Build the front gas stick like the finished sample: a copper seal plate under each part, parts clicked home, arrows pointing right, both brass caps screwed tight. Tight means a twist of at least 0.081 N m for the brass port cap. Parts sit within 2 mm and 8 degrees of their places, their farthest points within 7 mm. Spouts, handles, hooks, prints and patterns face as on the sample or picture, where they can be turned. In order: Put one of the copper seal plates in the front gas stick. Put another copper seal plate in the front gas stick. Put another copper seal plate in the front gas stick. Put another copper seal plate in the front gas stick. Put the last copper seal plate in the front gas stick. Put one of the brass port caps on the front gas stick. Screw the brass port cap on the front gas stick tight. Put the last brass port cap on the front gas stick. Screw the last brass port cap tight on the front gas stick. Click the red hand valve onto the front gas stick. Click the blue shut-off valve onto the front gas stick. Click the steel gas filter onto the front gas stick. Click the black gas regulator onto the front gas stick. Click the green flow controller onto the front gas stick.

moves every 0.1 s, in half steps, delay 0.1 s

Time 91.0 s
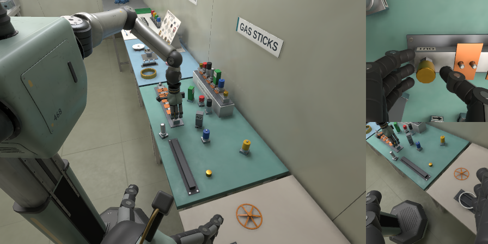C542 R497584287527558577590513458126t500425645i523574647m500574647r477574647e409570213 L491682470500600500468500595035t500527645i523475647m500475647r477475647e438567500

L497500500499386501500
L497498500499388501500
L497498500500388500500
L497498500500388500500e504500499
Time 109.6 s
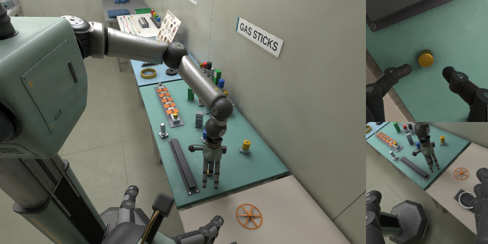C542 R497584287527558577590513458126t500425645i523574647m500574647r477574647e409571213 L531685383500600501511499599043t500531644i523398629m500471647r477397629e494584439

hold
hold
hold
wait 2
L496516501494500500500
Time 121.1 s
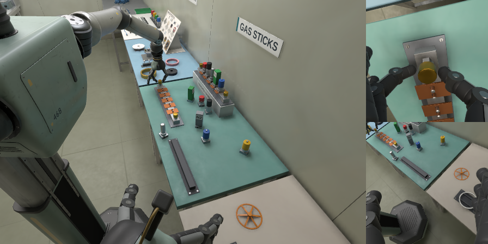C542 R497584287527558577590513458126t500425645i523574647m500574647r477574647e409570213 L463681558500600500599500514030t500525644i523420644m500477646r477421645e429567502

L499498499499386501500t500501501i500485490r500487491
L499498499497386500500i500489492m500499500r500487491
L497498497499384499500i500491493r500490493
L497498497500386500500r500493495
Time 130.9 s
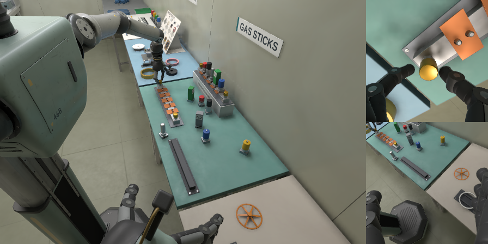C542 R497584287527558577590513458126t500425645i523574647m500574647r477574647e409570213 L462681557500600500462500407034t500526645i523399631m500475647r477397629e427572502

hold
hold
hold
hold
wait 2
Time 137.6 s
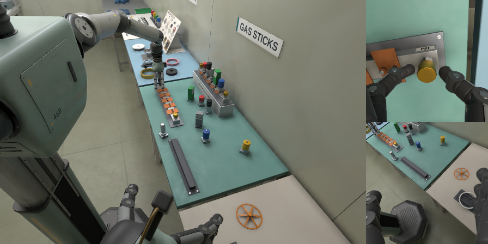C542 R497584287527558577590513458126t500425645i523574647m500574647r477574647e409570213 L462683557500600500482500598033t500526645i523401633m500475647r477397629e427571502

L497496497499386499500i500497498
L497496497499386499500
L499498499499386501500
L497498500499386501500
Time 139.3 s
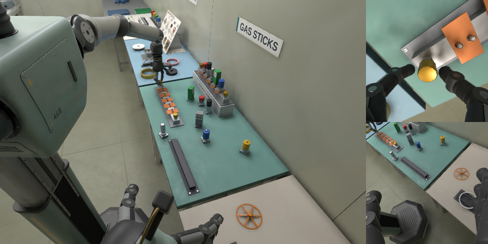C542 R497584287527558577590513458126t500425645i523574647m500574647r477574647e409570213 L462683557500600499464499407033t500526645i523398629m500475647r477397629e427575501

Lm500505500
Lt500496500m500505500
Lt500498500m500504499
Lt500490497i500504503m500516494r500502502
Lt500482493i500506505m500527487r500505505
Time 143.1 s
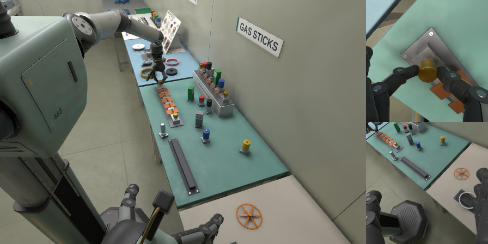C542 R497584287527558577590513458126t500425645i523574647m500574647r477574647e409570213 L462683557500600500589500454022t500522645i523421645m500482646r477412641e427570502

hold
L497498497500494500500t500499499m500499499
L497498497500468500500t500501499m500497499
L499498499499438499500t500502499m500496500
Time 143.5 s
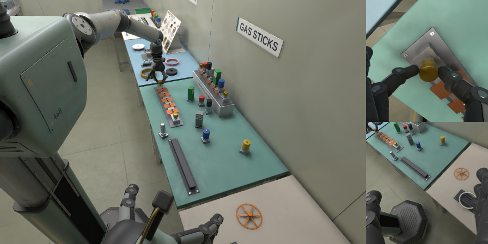C542 R497584287527558577590513458126t500425645i523574647m500574647r477574647e409570213 L462683557500600500591500458025t500524645i523421645m500481646r477412641e427570502

L499498499499412499500t500502499
L500498497499394499500
L500498497499388501500t500501500
L499498499499386501500i500490495m500498500r500494496
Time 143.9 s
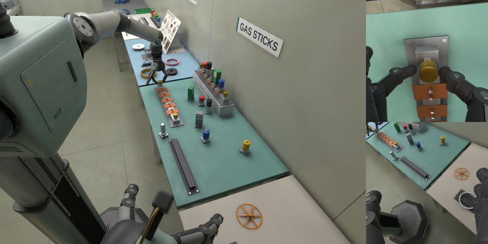C542 R497584287527558577590513458126t500425645i523574647m500574647r477574647e409570213 L462683557500600500594500535031t500526644i523421645m500478646r477412641e427571502

L499498499499386499500t500500501i500486492r500492494
L497496500499388499500i500487492m500498501r500489492
L497496497499384499500t500500501i500491493
L500498497499386501500i500491493r500493494
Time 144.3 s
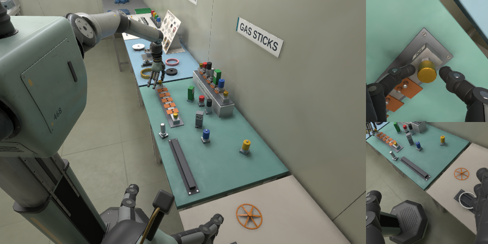C542 R497584287527558577590513458126t500425645i523574647m500574647r477574647e409570213 L462683557500600500545500589033t500526645i523408638m500476646r477405636e427571502

L499498499499386501500i500491493r500493494
L500500497499386499500r500496496
L496498499499386499500r500496496
L496496499499384499500i500499499
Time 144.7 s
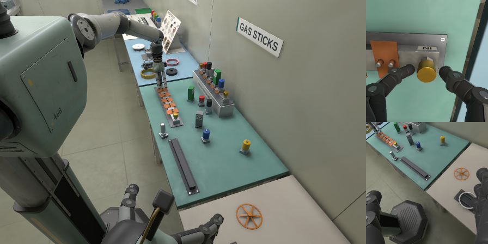C542 R497584287527558577590513458126t500425645i523574647m500574647r477574647e409570213 L462683557500600500453500588034t500526645i523398630m500475647r477399631e427572502

L497498497499384501500r500498498
L499498499499384501500
L500498497499386499500i500498498
L499496499499386499500
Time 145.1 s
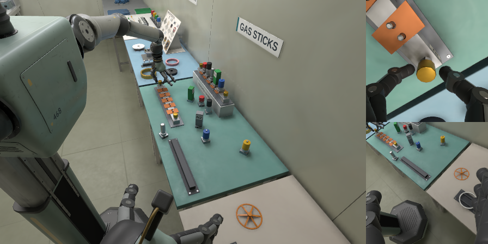C542 R497584287527558577590513458126t500425645i523574647m500574647r477574647e409570213 L462683557500600500402500521034t500526645i523399631m500475647r477398629e427574501

L499498499499388499500e499504499
L497498497499386499500
L497498497499386499500
L499498499497390500500
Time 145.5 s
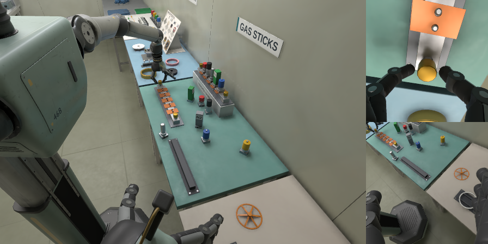C542 R497584287527558577590513458126t500425645i523574647m500574647r477574647e409570213 L462683557500600500419500441034t500526645i523399631m500475647r477398629e426575501

L499498499499402501500
L499498499500422500500
L496498499500454500500
L496498499500484500500
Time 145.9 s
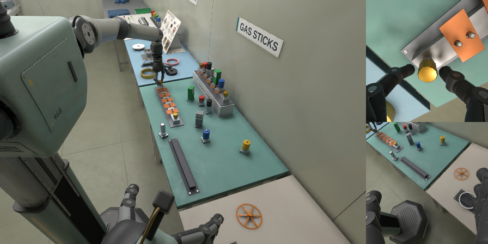C542 R497584287527558577590513458126t500425645i523574647m500574647r477574647e409570213 L462683557500600500462500408034t500526645i523399631m500475647r477398629e427578501

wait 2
Lt500498500i500498498m500502500
Lt500494500m500505500
Lm500505500
Lt500494500i500498498m500505500
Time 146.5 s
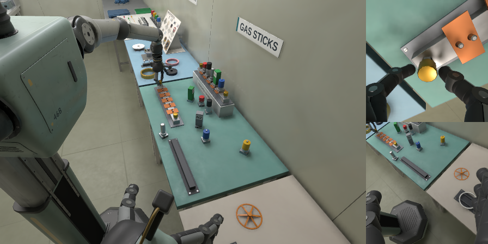C542 R497584287527558577590513458126t500425645i523574647m500574647r477574647e409570213 L462683557500600500464500407030t500525645i523399631m500477647r477398629e427579500

Lt500499500
Lt500493498i500499499m500509497r500501502
Lt500486494i500501501m500520491r500504504
Lt500479491i500504504m500529486r500506505
L499496499500504500500i500507505m500528486r500506505
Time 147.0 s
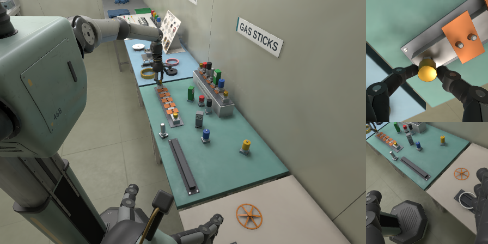C542 R497584287527558577590513458126t500425645i523574647m500574647r477574647e409570213 L462683557499600500464500407022t500521645i523401632m500482646r477399630e427579500

L500496497501530499500t500478490i500507505m500531485r500506505
L500496497501560499500i500507505r500506505
L500494497500586500500t500477490i500507504m500532484r500507505
L500494497500604500500i500507504
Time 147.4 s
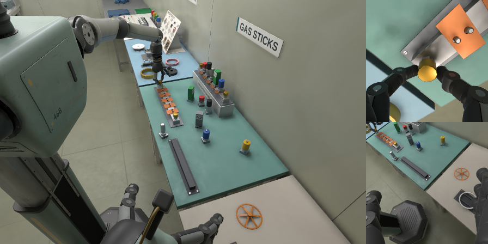C542 R497584287527558577590513458126t500425645i523574647m500574647r477574647e409570213 L462683557500600500445500417020t500520644i523408638m500482646r477405636e426577501

L499496496503610500500i500506503
L499496496503612500500i500506503r500504502
L496494496501612501500i500506503r500504502
L497496494500610500500i500506503r500505503
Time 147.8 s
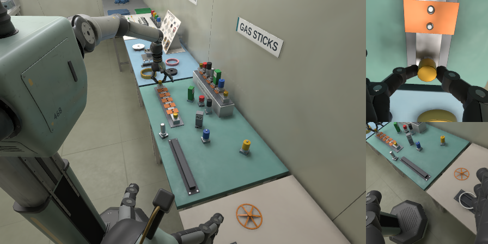C542 R497584287527558577590513458126t500425645i523574647m500574647r477574647e409570213 L462683557500600500402500482020t500520644i523417642m500482646r477412640e426575501

L496496496500614500500r500505503
L496496496501614501500
L494496494503612500500
L493496496503612500500
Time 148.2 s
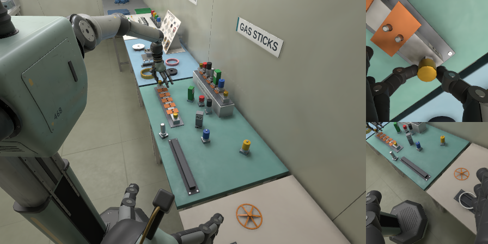C542 R497584287527558577590513458126t500425645i523574647m500574647r477574647e409570213 L463683557500600499420500560020t500519644i523422645m500482646r477418644e427574501

L493496496501610501500
L493496496501610501500
L492496497503612500500
L492496497503614500500
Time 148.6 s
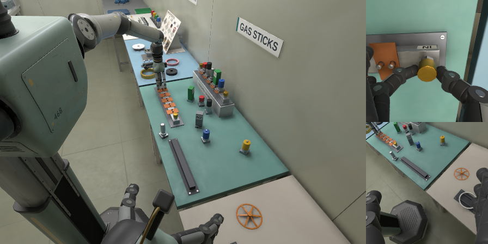C542 R497584287527558577590513458126t500425645i523574647m500574647r477574647e409570213 L463684557500600499490501600020t500519644i523422645m500482646r477418644e427573502

L493496499504610501500
L492496500504610501500
L492496500503610500500
L493496501503610500500
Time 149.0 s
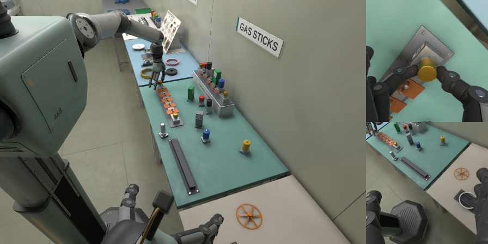C542 R497584287527558577590513458126t500425645i523574647m500574647r477574647e409570213 L463684556500600499575500566020t500520645i523422645m500482646r477418644e427571502

L493496501503596500500t500479490m500531484
L493496501503576500500
L494496503503542500500
L494496503501516501500
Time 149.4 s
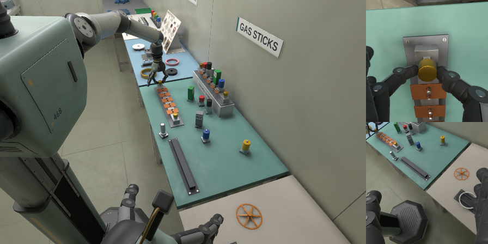C542 R497584287527558577590513458126t500425645i523574647m500574647r477574647e409570213 L462684556500600499600500508020t500520644i523422645m500483646r477418644e427571502

Lt500477490
hold
L494496503501500499500
L494496503501512499500
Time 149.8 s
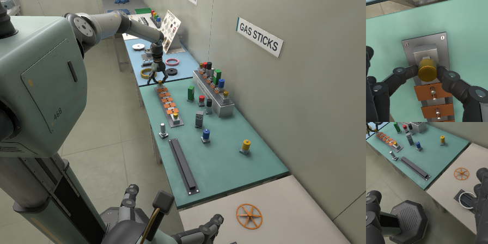C542 R497584287527558577590513458126t500425645i523574647m500574647r477574647e409570213 L462684556499600499600501505020t500520645i523422645m500483646r477418644e428572502

L494496503501524499500
L494496503501530499500
L496496501501530499500
L496496501501518501500
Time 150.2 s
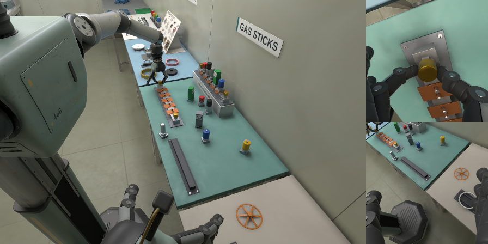C542 R497584287527558577590513458126t500425645i523574647m500574647r477574647e409570213 L462684556500600499599500487020t500520645i523422645m500483646r477418644e427571502

hold
L494496500500502500500
hold
hold
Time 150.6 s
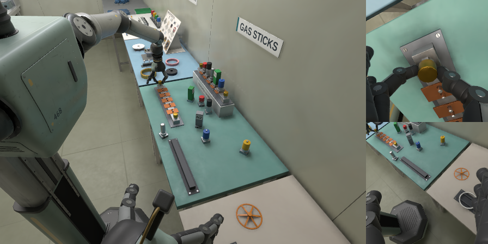C542 R497584287527558577590513458126t500425645i523574647m500574647r477574647e409570213 L462684556499600499598501481020t500520645i523422645m500483646r477418644e428571502

L496496499501514499500
L496496499501526499500
L496496499500532500500
L496496499500530500500
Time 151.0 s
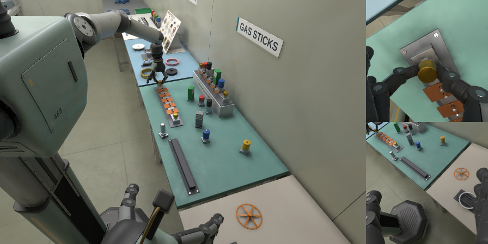C542 R497584287527558577590513458126t500425645i523574647m500574647r477574647e409570213 L462684557500600500596500472020t500520645i523422645m500483646r477418644e427571502

L496496496500520500500
hold
hold
Lt500482493m500524489
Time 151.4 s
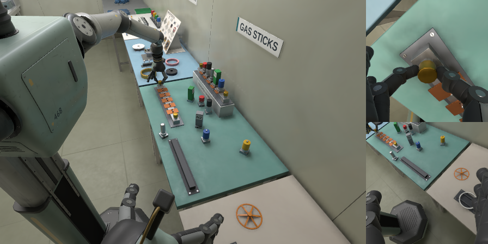C542 R497584287527558577590513458126t500425645i523574647m500574647r477574647e409570213 L462684557499600500591500458020t500520645i523422645m500483646r477418644e428571502

L494498497t500494498m500509497
Lt500501500m500500501
Lm500499500
hold
L497494497t500500499m500499499
L497478497t500502500m500497500
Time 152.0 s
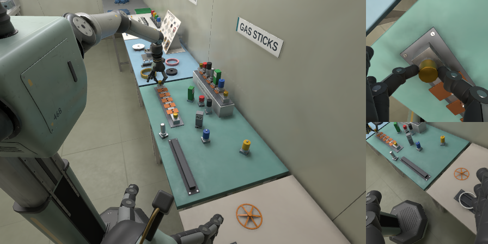C542 R497584287527558577590513458126t500425645i523574647m500574647r477574647e409570213 L462684557499600500591500458024t500523645i523422645m500481646r477418644e428571502

L501458496500498500500t500506499i500492496m500493500r500493496
L520440483499484499500t500511500i500486492m500490501r500488493
L543432469497468500500t500508500i500486492m500491501r500485490
L565442452493452501500i500487491m500494500r500488491
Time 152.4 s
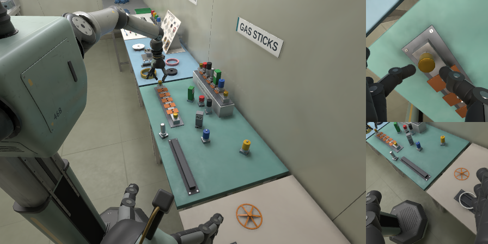C542 R497584287527558577590513458126t500425645i523574647m500574647r477574647e409570213 L464676555500600499593500462035t500528645i523416642m500475646r477412641e425566503

L582460441490440501500i500488492m500497500r500492493
L592476437490434501500i500491493r500493494
L592482437489434500500i500494495
L591484435490434499500e542512489
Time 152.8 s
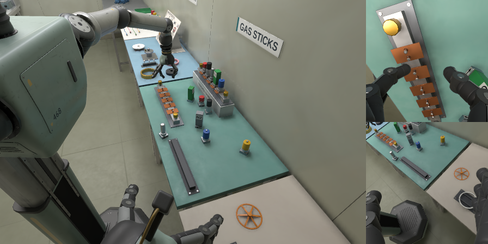C542 R497584287527558577590513458126t500425645i523574647m500574647r477574647e409570212 L481666544500600494600500503045t500532645i523401632m500469647r477403634e430567502

L588484438492434497500r500496496
L591486435490432496500
L589494434490430496500
L591506435492432494500r500496496
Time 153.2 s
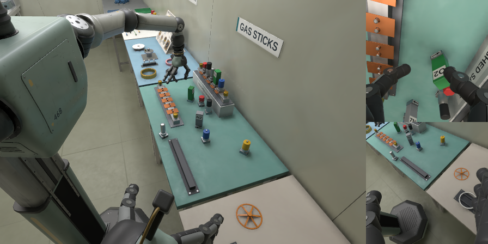C542 R497584287527558577590513458126t500425645i523574647m500574647r477574647e409570213 L501663530506599489586500551046t500533645i523398629m500469647r477400631e438569500

L588520438493436493500r500496496
L578532445494442494500
L564538454497450494500
L544534468499464496500
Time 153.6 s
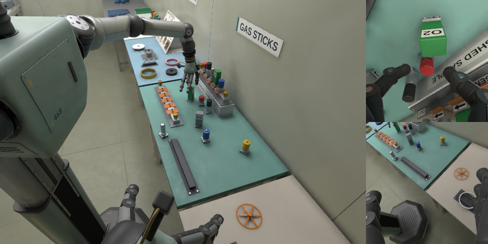C542 R497584287527558577590513458126t500425645i523574647m500574647r477574647e409570213 L520668517515598490553501585046t500533645i523398629m500469647r477400632e445575496

L528524478499476496500
L511510489
hold
L497498500500500500500
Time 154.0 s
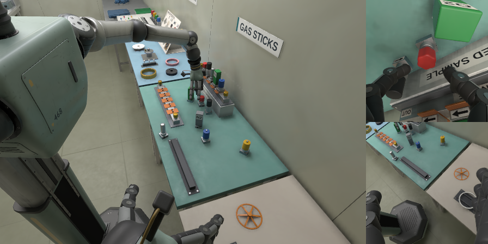C542 R497584287527558577590513458126t500425645i523574647m500574647r477574647e409570213 L528673512519598493536500593046t500533645i523398629m500469647r477400632e448579494

hold
hold
L499510499499502499500
L500524497499504499500
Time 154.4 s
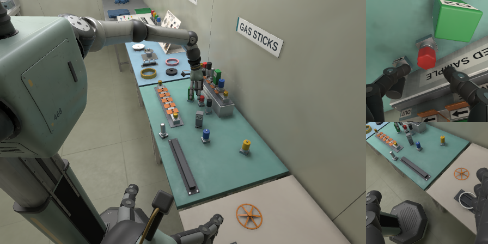C542 R497584287527558577590513458126t500425645i523574647m500574647r477574647e409570213 L528673512519598492535500594046t500533645i523398629m500469647r477400632e448579494

L503536494499504501500
L506540494
L507534496500502500500
L504524496
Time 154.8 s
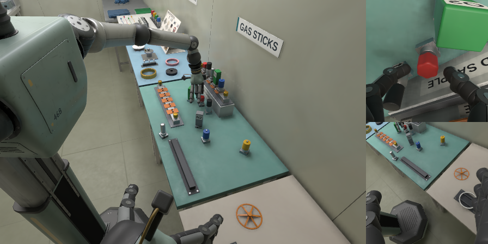C542 R497584287527558577590513458126t500425645i523574647m500574647r477574647e409570213 L529681511518598491537502593046t500533645i523398629m500469647r477400632e452583491

L500512497
hold
hold
hold
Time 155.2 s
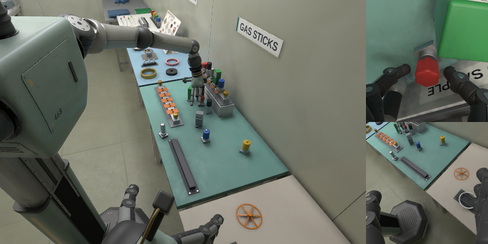C542 R497584287527558577590513458126t500425645i523574647m500574647r477574647e409570213 L530684511519598491538502592046t500533645i523398629m500469647r477400632e454585489

L501500499
L506500497
L504500496
hold
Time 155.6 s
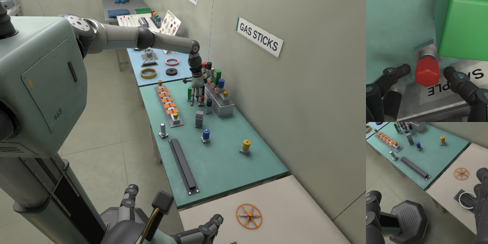C542 R497584287527558577590513458126t500425645i523574647m500574647r477574647e409570213 L530685511519598491538502592046t500533645i523398629m500469647r477400632e455585489

hold
hold
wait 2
Lt500497500m500504500r500497497
Lt500493500m500507500
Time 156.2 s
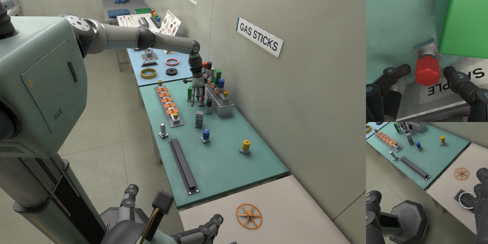C542 R497584287527558577590513458126t500425645i523574647m500574647r477574647e409570213 L531685511519598491538502592045t500533645i523398629m500469647r477400632e455585489

Lt500490500m500510500
Lt500497500m500505499r500497497
Lt500487496i500504503m500520493r500499499
Lt500475490i500506505m500536482r500501501
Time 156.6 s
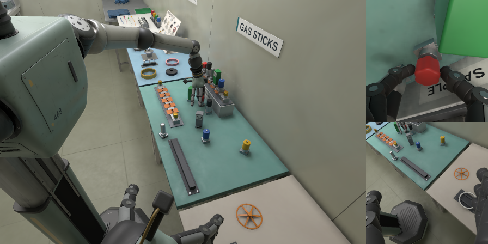C542 R497584287527558577590513458126t500425645i523574647m500574647r477574647e409570213 L531685511519598491538502592032t500527645i523398629m500477646r477401632e455585489

Lt500467484i500506505m500546472r500504503
Li500506505m500544473r500505504
L497484500t500467484i500506505m500545472r500506504
L496464499i500507504r500506504
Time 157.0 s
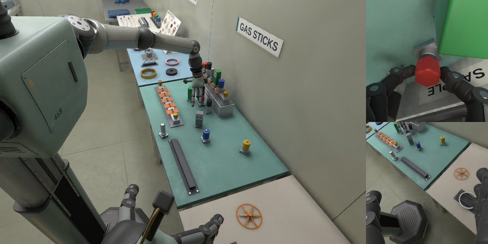C542 R497584287527558577590513458126t500425645i523574647m500574647r477574647e409570213 L531685511518598491538502592028t500524644i523405635m500479646r477406636e455585489

L496436499i500507504r500505503
L493404499499502499500i500507504r500506504
L482386507499510499500i500507504r500506504
L460382517500524500500i500507504r500505503
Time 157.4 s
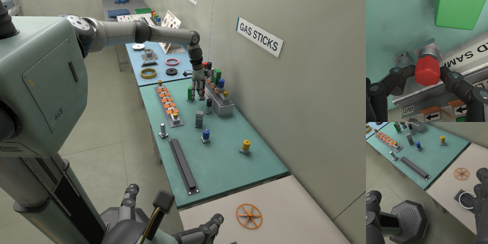C542 R497584287527558577590513458126t500425645i523574647m500574647r477574647e409571213 L530670511519598490539502592028t500524644i523414640m500479646r477413641e451579493

L435402528500540500500i500507503r500502501
L411432541500554500500
L396466549500564500500i500503502r500501500
L391490555501568499500
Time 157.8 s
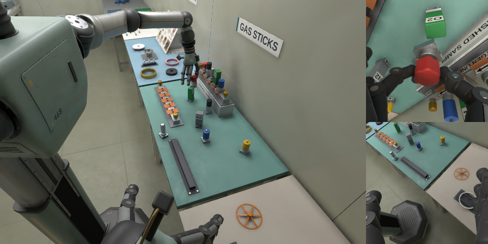C542 R497584287527558577590513458126t500425645i523574647m500574647r477574647e409570213 L515652518515598485567501574028t500524644i523421644m500479646r477416643e440569499

L392508553501568499500i500501501r500502501
L391514552501570501500r500503501
L394522549501570501500
L394530549503568500500
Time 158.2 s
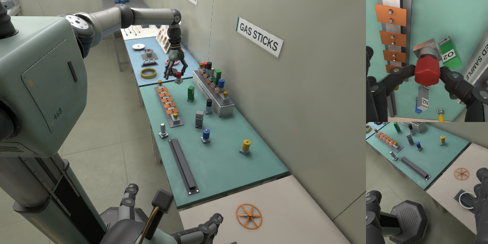C542 R497584287527558577590513458126t500425645i523574647m500574647r477574647e409570213 L492655530505598479595502532028t500524644i523422645m500479646r477419644e433565501

L401538545503564500500r500503501
L411544541503556500500
L432542531500544500500
L452532520500530500500
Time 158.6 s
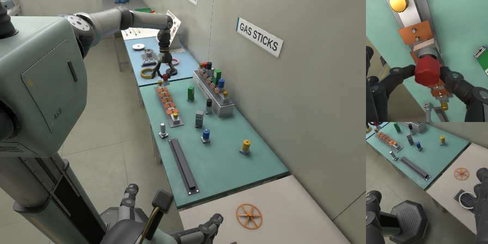C542 R497584287527558577590513458126t500425645i523574647m500574647r477574647e409570213 L472664540496598479599502488028t500524644i523422645m500479646r477422645e432567502

L474518508501518499500e503504500
L486504503503508500500e497496503
Le500498503
hold
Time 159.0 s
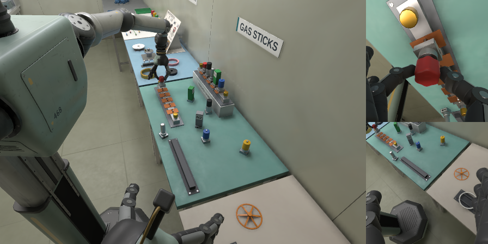C542 R497584287527558577590513458126t500425645i523574647m500574647r477574647e409570213 L467668542494598480597501477028t500524644i523422645m500479646r477423645e433569501

hold
hold
L497506494
L496518490499498501500
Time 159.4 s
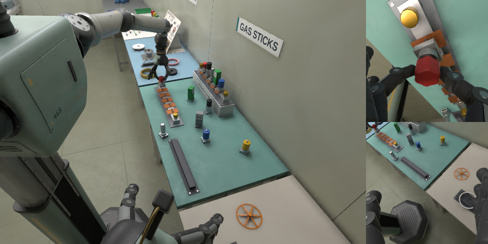C542 R497584287527558577590513458126t500425645i523574647m500574647r477574647e409570213 L467668542494598480597501477028t500524644i523422645m500479646r477423645e433569501

L497520491
L499516496
L499514499
L497512497e506504497
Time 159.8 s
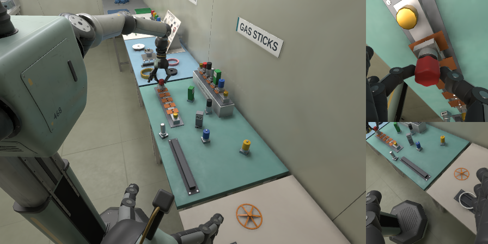C542 R497584287527558577590513458126t500425645i523574647m500574647r477574647e409570213 L467674541493598479598502478028t500524644i523422645m500479646r477423645e435573500

L497506497e503498500
hold
hold
hold
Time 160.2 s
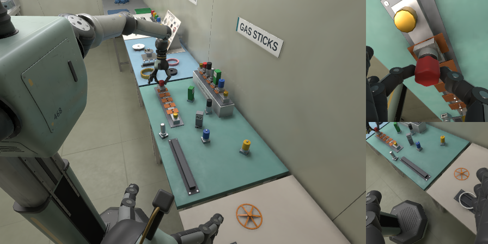C542 R497584287527558577590513458126t500425645i523574647m500574647r477574647e409570213 L467675541493598479598502478028t500524644i523422645m500479646r477423645e435572500

hold
hold
hold
L496496496
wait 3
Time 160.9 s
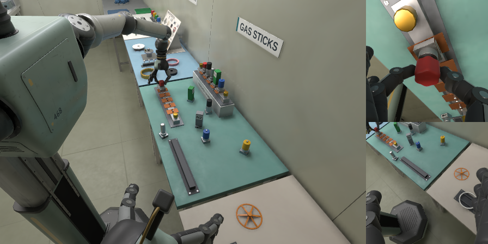C542 R497584287527558577590513458126t500425645i523574647m500574647r477574647e409570213 L467675541493598479598502478028t500524644i523422645m500479646r477423645e435572500

L497502500
L497508500
L497514497
L497518497
